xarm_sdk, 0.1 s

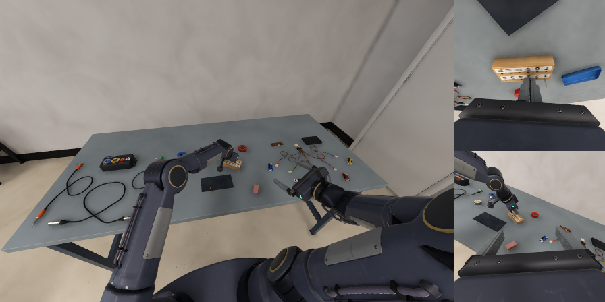R 361 -348 1075, 91 23 -34, 34 -89 31, 110. L 655 -197 897, 46 -31 -84, 64 76 7, 2. Camera 53 -22 1541, 71 -18 -68, -25 -97 0
right.set_servo_cartesian([361.2, -347.8, 1075.2, 137.8, -62.3, 59.5])
right.set_gripper_position(850)
left.set_servo_cartesian([654.8, -197.2, 896.8, 175.0, 32.9, 137.1])
left.set_gripper_position(16)

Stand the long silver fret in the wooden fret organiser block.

right.set_servo_cartesian([361.1, -347.7, 1075.3, 137.7, -62.3, 59.7])
left.set_servo_cartesian([654.5, -196.9, 895.7, 175.0, 32.8, 137.1])
left.set_gripper_position(101)
